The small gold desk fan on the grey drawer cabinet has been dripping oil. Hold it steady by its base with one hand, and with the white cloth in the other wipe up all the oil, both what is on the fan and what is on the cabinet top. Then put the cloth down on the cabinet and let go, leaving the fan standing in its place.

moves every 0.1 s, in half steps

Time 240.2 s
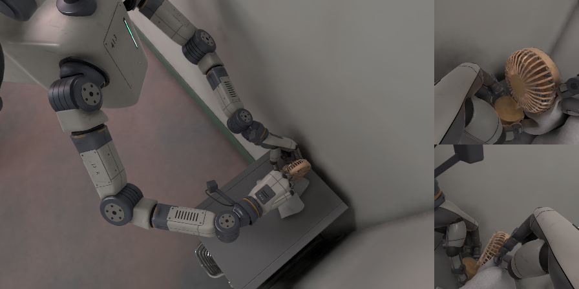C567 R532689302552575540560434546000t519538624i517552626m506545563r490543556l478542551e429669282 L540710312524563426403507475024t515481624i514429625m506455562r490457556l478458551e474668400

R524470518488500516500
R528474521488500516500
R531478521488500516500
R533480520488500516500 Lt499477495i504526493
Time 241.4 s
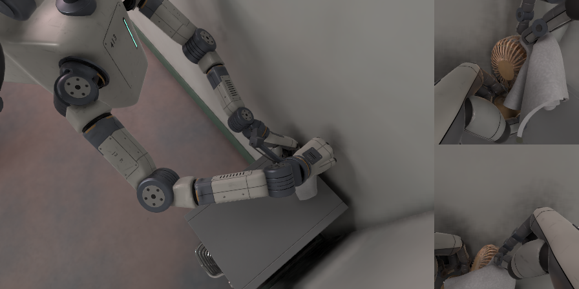C567 R550682315523596516576472558000t519538624i517552626m506545563r490543556l478542551e457653286 L541710313524563426404505474019t531474623i513425626m506455562r490457556l478458551e474668400

R479522519503498498500
R469516502509498492500
R464512491514498487500
R463510484513498486500
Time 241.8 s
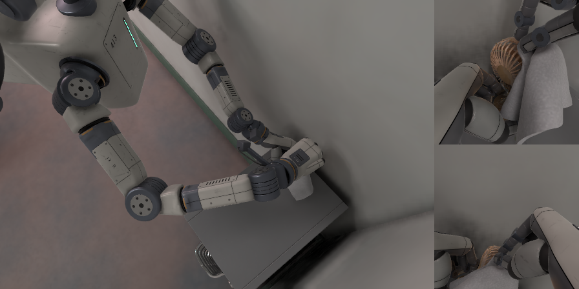C567 R544681314530593522573463557000t519538624i517552626m506545563r490543556l478542551e449656282 L540710312524563426404506474020t525475624i514425626m506455562r490457556l478458551e474669400

R462510483514498485500
R464512482514500485500 Lt493480494i505531491
R465516479513500483500
R465520479513498483500
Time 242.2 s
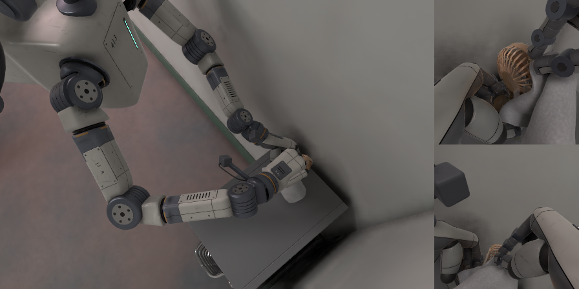C567 R537683311539587530569451553000t519539624i517552626m506545563r490543556l478542551e438661279 L540710312524563426403507475022t518478624i515427626m506455562r490457556l478458551e474669400

R467524480513498483500
R471526478513500483500
R474530478514500485500
R476532482513500486500
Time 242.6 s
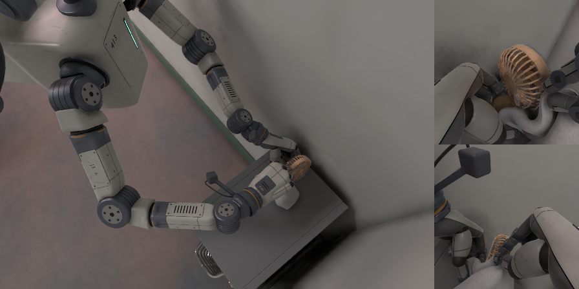C567 R531689306550577539561436547000t519539624i517552626m506545563r490543556l478542551e429668281 L540710312524563426403507475023t516480624i515428626m506455562r490457556l478458551e474669400

R479534484511500487500
R485534486509500488500e488524519
R491532489507500492500
R496530493504500495500
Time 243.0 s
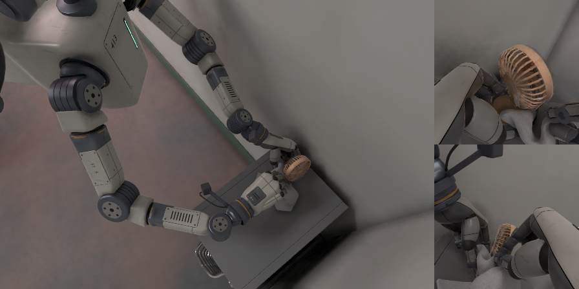C567 R528695304556570544555429543000t519539624i517552626m506545563r490543556l478542551e425673285 L540710312524563426403507475023t516480624i515428626m506455562r490457556l478458551e474669400

R498524497502500496500
R499518498
R499510498
hold
